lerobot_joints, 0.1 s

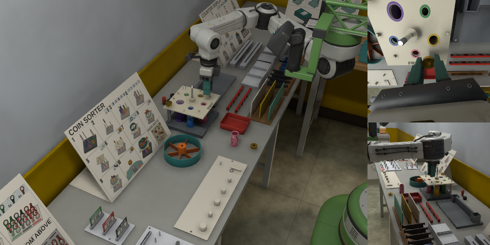R joints 33 98 -90 97 -82 90 54, 778 138 160, -1 0 -100, 17 -98 0, 27. Torso joints 330. Base. Camera 228 1434 1098, 36 -70 -62, -89 -45 -1
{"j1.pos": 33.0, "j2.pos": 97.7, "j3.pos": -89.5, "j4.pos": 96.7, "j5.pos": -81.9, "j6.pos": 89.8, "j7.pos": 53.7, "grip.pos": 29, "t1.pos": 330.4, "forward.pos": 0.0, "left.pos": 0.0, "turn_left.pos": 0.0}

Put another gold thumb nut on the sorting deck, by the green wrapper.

{"j1.pos": 31.6, "j2.pos": 97.6, "j3.pos": -89.8, "j4.pos": 86.6, "j5.pos": -82.6, "j6.pos": 90.6, "j7.pos": 39.6, "grip.pos": 18, "t1.pos": 330.4, "forward.pos": 0.0, "left.pos": -0.2, "turn_left.pos": 0.0}
